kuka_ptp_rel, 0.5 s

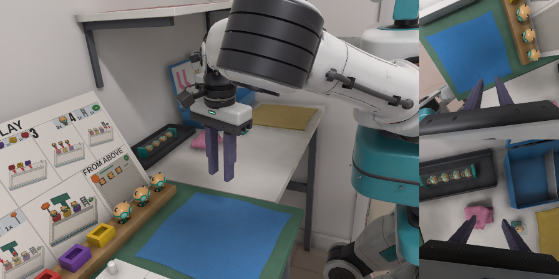R joints 92 20 -84 69 -97 94 -112, 588 -130 84, 11 -3 -99, -34 -94 -1, 75. L joints 132 53 -125 121 -71 74 -46, 394 225 105, 7 -5 -100, 96 -25 8, 33. Torso joints 267. Base. Camera 110 786 459, 44 -80 -40, -89 -45 -8

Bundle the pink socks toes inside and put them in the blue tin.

R: PTP_REL {A1 1.54, A2 -2.74, A3 -2.23, A4 5.93, A5 -7.47, A6 -4.88, A7 2.15}
R: GRIP(128.0)
L: PTP_REL {A1 0.01, A2 -0.14, A3 0.04, A4 0.00, A5 0.04, A6 0.00, A7 0.11}
